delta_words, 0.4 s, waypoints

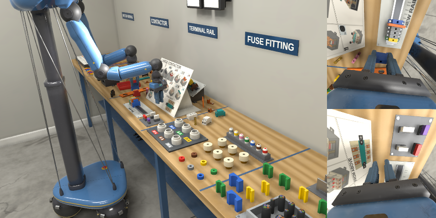R -81 676 1772, 0 100 1, -77 0 -64, 20. L -244 633 2010, 0 100 0, -92 0 -39, 31. Base. Camera 1623, -3 38 92, 100 8 0

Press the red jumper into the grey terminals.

R up 1 tipaway 0 L right 62 up 1 near 61 ccw 17 close 31 B500500500
